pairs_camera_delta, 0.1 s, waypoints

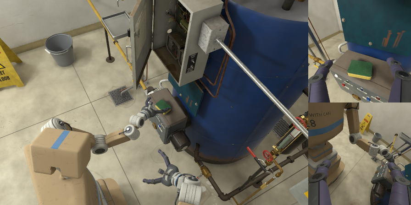R -5 292 1202, -64 -17 75, 47 -86 20, 126, tips 0 -74 146, 0 74 147. L 28 7 1667, 53 -42 73, 82 48 -32, 125, tips 0 71 147, 0 -71 147. Camera 1512, 3 -56 -83

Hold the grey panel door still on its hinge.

R: position x=-1 y=+0 z=+0 rotation rx=+0.0 ry=-0.1 rz=+0.0 | L: position x=+15 y=-11 z=+9 rotation rx=-0.9 ry=-4.1 rz=-3.4 grip=+1 index index_x=+0 index_y=+0 index_z=+0
